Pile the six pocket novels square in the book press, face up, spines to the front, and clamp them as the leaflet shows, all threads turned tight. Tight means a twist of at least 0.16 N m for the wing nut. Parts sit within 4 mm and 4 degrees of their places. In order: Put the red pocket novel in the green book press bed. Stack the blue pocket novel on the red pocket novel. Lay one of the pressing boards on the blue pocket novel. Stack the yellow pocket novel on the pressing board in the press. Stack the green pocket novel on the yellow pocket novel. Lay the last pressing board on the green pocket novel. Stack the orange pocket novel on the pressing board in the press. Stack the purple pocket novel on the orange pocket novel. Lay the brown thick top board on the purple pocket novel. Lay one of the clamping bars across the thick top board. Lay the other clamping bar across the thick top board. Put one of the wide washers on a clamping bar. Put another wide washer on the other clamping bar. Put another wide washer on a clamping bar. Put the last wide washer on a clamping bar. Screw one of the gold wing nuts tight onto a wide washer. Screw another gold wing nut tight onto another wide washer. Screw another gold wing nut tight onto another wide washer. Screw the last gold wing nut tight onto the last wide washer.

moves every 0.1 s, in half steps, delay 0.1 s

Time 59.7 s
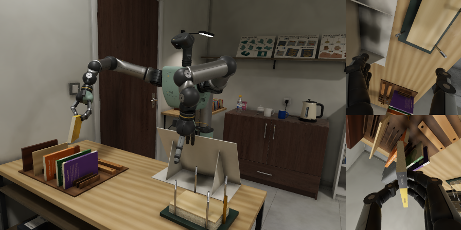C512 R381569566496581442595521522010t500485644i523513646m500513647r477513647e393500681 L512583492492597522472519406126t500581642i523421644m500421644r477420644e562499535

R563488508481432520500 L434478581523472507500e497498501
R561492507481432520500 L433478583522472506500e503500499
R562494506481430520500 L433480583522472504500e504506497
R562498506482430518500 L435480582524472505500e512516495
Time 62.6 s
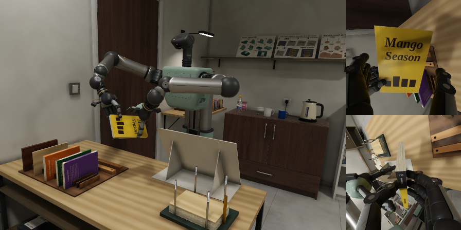C512 R430569568558574466449566555010t500485644i523513646m500513646r477513646e398493671 L453576564450567555531573439126t500581642i523421644m500421644r477420644e566522531

L479524525501500503500t500492503i500504501m500503501r500504501
L489512514t500499500i500501500m500501500r500501500
Lm500501500
L503498504r500499500
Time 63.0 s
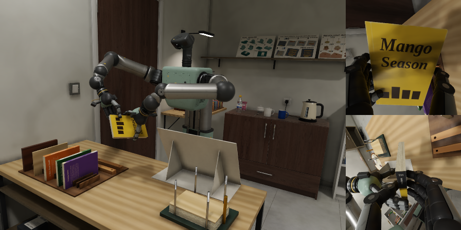C512 R430569568558574466449566555010t500485644i523513646m500513646r477513646e398493671 L448581569449565556530575441126t500576644i523424645m500423645r477424645e562526531

Lt500502500i500506502r500498500
Lt500497502i500509502m500503502r500502502
Lt500493502m500507502r500506502
Li500507501m500510502r500510502
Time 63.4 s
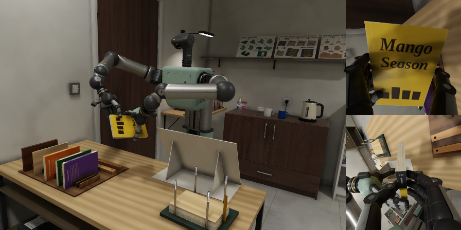C512 R430569568558574466449566555010t500485644i523513646m500513646r477513646e398493671 L448581569449565556530575441126t500579643i523427646m500423645r477422644e562526531

Lt500497500i500500501m500507501r500506501
Lt500504499m500501500
Lt500492504i500508502m500505502r500504502
Lt500478507i500515503m500512504r500511504
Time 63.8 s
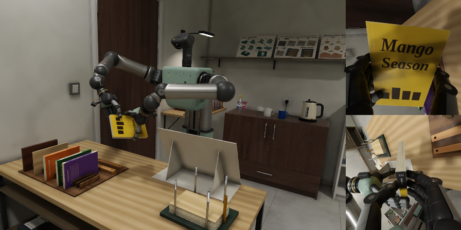C512 R430569568558574466449566555010t500485644i523513646m500513646r477513646e398493671 L448581569449565556530575441126t500577644i523429647m500429646r477429646e562526531

Lt500467508i500520504m500518505r500518505
Li500518503
Lt500467507i500521503m500519503r500519503
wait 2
Rt500513494i500493498m500492497r500492497
Rt500501500i500499500m500499500r500499500
Rt500499500i500501500m500501500r500501500
hold
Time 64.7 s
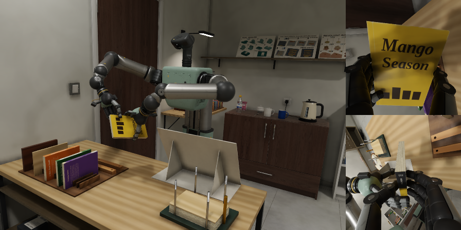C512 R430569568558574466449566555012t500484645i523514647m500514647r477514647e398493671 L448581569449565556530575440125t500575645i523433647m500432647r477431647e562526531

Rt500500499i500501499m500501499r500501499
Rt500500499i500501499
Rt500497500i500503500m500503500r500503500
Rt500497500i500503500m500503500r500503500
Rt500498500i500502500m500502500r500502500
Ri500501500m500502500
R496492507t500497500i500503500m500504500r500503500 L506502496
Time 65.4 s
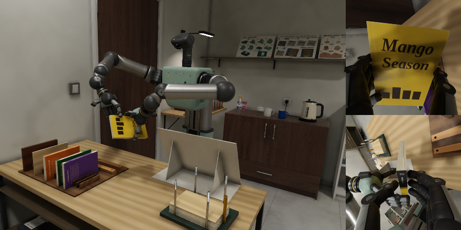C512 R430569568559573466449566555019t500480645i523518646m500518646r477517646e398493671 L448581569449565556530575441125t500575645i523433647m500432647r477432647e562526531

R485476513t500496500i500504500m500504500r500504500 L515510487499502502500
R472472513504512497500t500497500i500503500 L522504464494510499500
R465482507509536491500m500501500 L527484431484520497500
R465500499512554484500r500500501 L527468409476526495500e466430501
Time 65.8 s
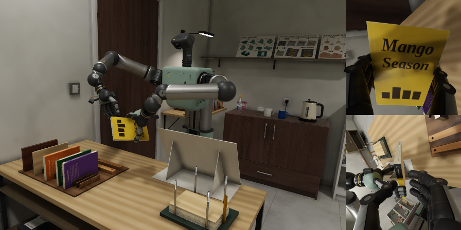C512 R426565570557573463455566560026t500478645i523521646m500521647r477521646e398492674 L451582562452567557527573437125t500575645i523433647m500432647r477432647e563526531

R468514493515564478500m500499500r500499500 L525464403474528494500e454418507
R470522488518570477500r500499500 L527464400474528494500e444418515
R473522487517570479500t500505499i500498500m500497500r500498499 L532466402476528495500t500468507r500517504e438422521
R476522486517570479500t500501500i500499500m500499500r500498500 L539468401475530497500
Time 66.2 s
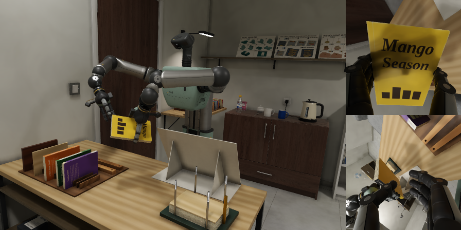C512 R418569567546570446500561579026t500477645i523521646m500521646r477520647e393499682 L457576541465578552514559420125t500575645i523433647m500432647r477432647e555510533

R478522485517570479500t500503500m500499500r500498500 L546474405473528496500
R478524485519570480500t500507498i500496499m500496499r500495499 L555482409474526494500
R477526484519570480500t500499500i500501500m500499500r500500501e500510482 L564488414476526495500
R475528483517572479500t500503500i500498500m500497500r500498500e502506472 L571496419476526495500
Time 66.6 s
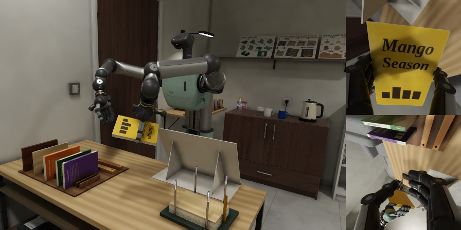C512 R412574563526572436550547573019t500482644i523519646m500518646r477517646e391505685 L467573520477588543497543410125t500575645i523433647m500432647r477432647e545497538

R475528483517570479500t500498502i500500501m500501501r500501501e504508464 L576506426478524494500
R477528482517572479500t500499501e508508453 L584512432480522495500
R475530483519572480500m500501500r500501500e512504444 L586518437480522495500e510502498
R476530481519570480500e516502435 L590520439480520495500e517508493
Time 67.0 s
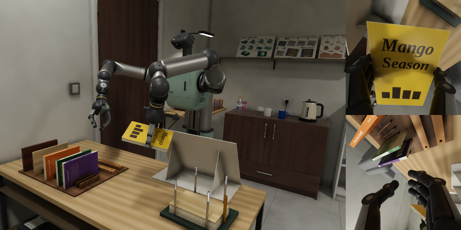C512 R405581559504578438588527540019t500481645i523519647m500518647r477518647e392506678 L483575504486594532482529406125t500575645i523433647m500432647r477432647e543491541

R476532481517570479500e522506428 L588522443482520496500e522512491
R476534481517570479500 L589522445484520497500e525514490
R473534482519570480500 L589522445484520497500e526518488
R472534480518570482500 L587520445482520496500e528522487
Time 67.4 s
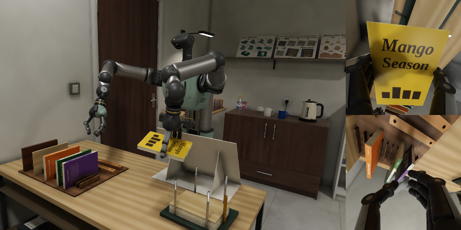C512 R399589555488586451599509492020t500480645i523519647m500518647r477518647e396507664 L502580490492597521468518407125t500575645i523433647m500432647r477432647e550493538

R472544480516568481500 L584520446482520496500e529520490
R475550479511552486500 L584520446482518496500t500469507i500521503e532524489
R481556480506526492500 L584520446482518496500e534526490
R489546486 L582530451484518497500e533538487
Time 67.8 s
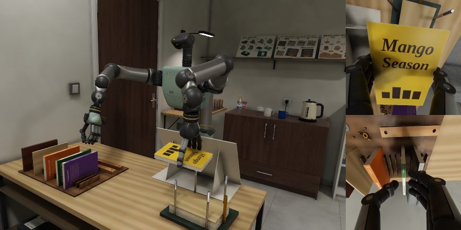C512 R393599550482593467587500451020t500480645i523519647m500518647r477518647e404512647 L521586476497600508455506411125t500575645i523433647m500432647r477432647e559497536

R495522497 L572546457486518497500e529550485
R496502503499500502500 L552568472490512497500e516560486
L523588489494504499500e504568487
R501498503 L503600499e490574488
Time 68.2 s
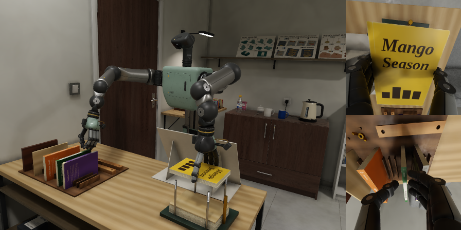C512 R392604549481593468587500450020t500480645i523519647m500518647r477518647e406516643 L534599467499600500445500416125t500575645i523433647m500432647r477432647e567506533

L499604502e483576489
L498594504e478576496
L500578504
L502552505
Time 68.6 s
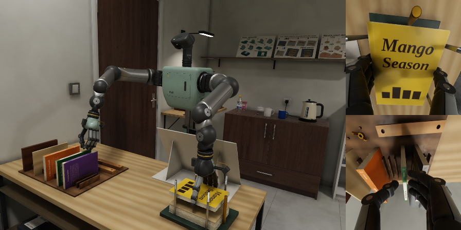C512 R392604549481593468587500450020t500480645i523519647m500518647r477518647e406516643 L534621466499600499446499416125t500575645i523433647m500432647r477432647e566521531

L500520504
hold
hold
hold
hold
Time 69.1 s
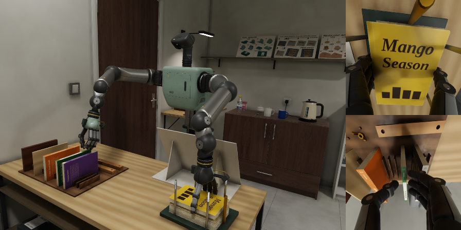C512 R392604549481593468587500450020t500480645i523519647m500518647r477518647e406516643 L534626466499600499446499416125t500575645i523433647m500432647r477432647e564526531

hold
L501494507
Li500522503m500517503
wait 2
R495510496 L504498500497502501500
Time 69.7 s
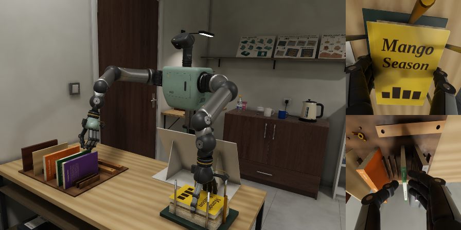C512 R392604549481593468587500450020t500480645i523519647m500518647r477518647e406516643 L534626466499600499446499416125t500575645i523433647m500432647r477432647e565526531

R490520488498500499500 L507500495
R491524487 L506500496497500501500
R490522488 L502498501
R495522493 L501500503
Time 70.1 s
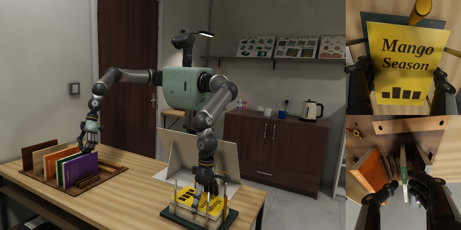C512 R390608546482593468587500450020t500480645i523519647m500518647r477518647e407519641 L535627465498600498445497416125t500575645i523433647m500432647r477432647e565527531

R495520496t500502500i500498500m500498500r500498500 L500506500t500477506i500517503m500513503r500512503
R498512499t500505500i500495500m500495500r500495500 Lt500493503i500506501m500504501r500504501
Ri500495500r500495500 L501500503t500501500i500499500m500499500r500499500
Rt500505500i500495500m500495500r500495500
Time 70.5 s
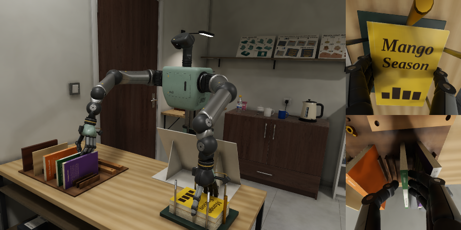C512 R389612544482593468587500450017t500482645i523517647m500517647r477517647e409522639 L535628464498600497445497416126t500575645i523433646m500432647r477431647e564528531

Rt500505500i500494500m500495500r500494500 Li500499500
Rt500505500i500494500m500495500r500495500 Lt500500499m500500501r500500501
Rt500500499i500499500m500499500r500497500 Lt500502499i500498501m500498501r500498501
Rt500511495i500495497m500495497r500495497 Lt500505497i500494500m500493499r500494499
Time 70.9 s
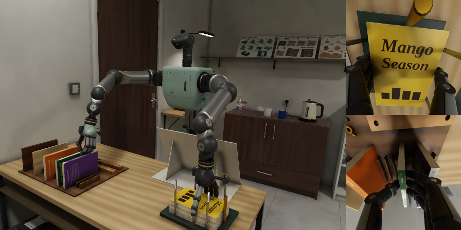C512 R389612544482593468587500450009t500485646i523512648m500512647r477512647e409522639 L535628464498600497445497416126t500577644i523430646m500429646r477429647e564528531

Rt500521489i500489495m500490495r500490495 Lt500505497i500492499m500493498r500494498
Rt500528484i500485493m500486493r500486493 Lt500503498i500495498m500495498r500496498
Lt500499500m500498499
Lt500498501
Rt500526486
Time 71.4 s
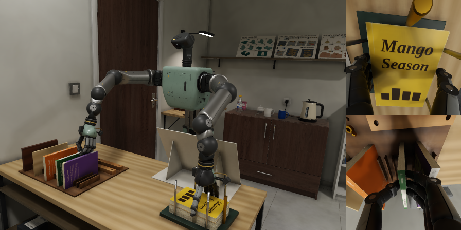C512 R389612544482593468587500450006t500487644i523512646m500511646r477511646e409522639 L535628464498600497445497416126t500581642i523423645m500422645r477423645e564528531

Lt500499501
R500492504 L500492504t500500501i500499499m500499499r500499499
R500472504 L500466504t500501500i500498499m500498499r500498499
R500448504 L502436505
R501422507 L502410505t500501499
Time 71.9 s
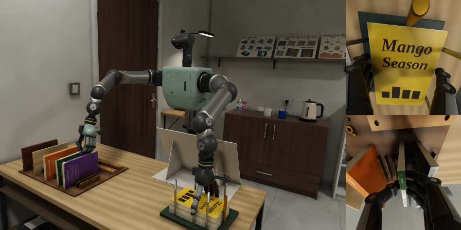C512 R389610544482593468587500450006t500487644i523512646m500511646r477511646e409521639 L535626464498600497445497416126t500580643i523422644m500422644r477422644e565526531

R503400512 L501394507
R506390516 L499388506
R509392518499498502500e501440516 L496392509502498501500
R518406522495478506500e486444538 L482402523506492501500
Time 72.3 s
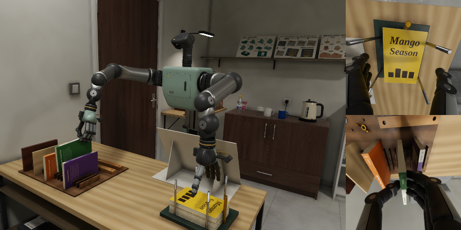C512 R390591546482593467587500450006t500488644i523511646m500511646r477511646e407510642 L535605464498600497445496416126t500581642i523421644m500421644r477421644e569515532

R528424525489456514500e470458561 L466416541511488501500e468456507
R532452529484440519500e462478573 L449442564517482502500e467458508
R535472528483430521500e460492576 L437464578521476503500e467464508
R536482526481428520500e464502574 L435478584522472504500e472474507
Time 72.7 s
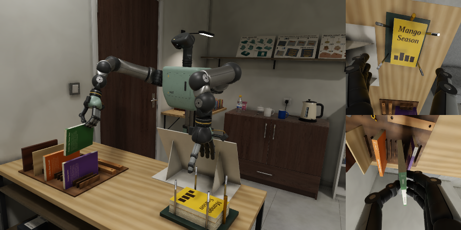C512 R395575550484588456597506477006t500488644i523511646m500511646r477511646e402501656 L528587472497600504453502412126t500581642i523421644m500421644r477421644e567504533

R537484525481428522500 L433480583522472504500e475478506
R537486525481426522500 L435480582522474504500e479480506
R539486526481426522500 L433480583524474505500e482486505
R537488525481426522500 L432480585524472505500e488490503
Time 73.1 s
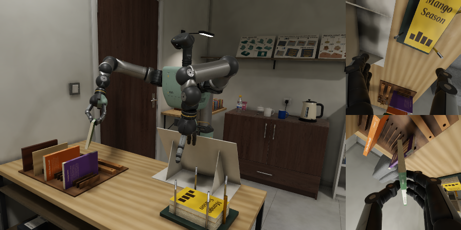C512 R404571555499580440593523529006t500488644i523511646m500511646r477511646e395501672 L513583490492598520471517406126t500581642i523421644m500421644r477421644e564498535

R535492524481426522500 L432482585524472505500e496500500
R535492524481426522500t500525486r500485493 L433480583522472504500e500500500
R536494522481426522500 L433480583522474504500e503504499
R537496520481426522500 L435480584523474507500e507516495
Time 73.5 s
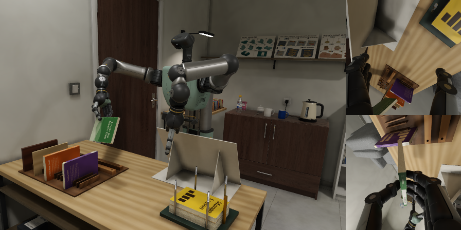C512 R412570559521573435560543567006t500488644i523511646m500511646r477511646e392503681 L499578508484593534491533406126t500581642i523421644m500421644r477421644e565496536

R536496522481428522500 L435482582523472507500e513528491
R537496520482426523500 L434482581523472507500e513532491
R537496520482426523500 L434480581523472507500
R537498520481428522500 L435480582524472505500
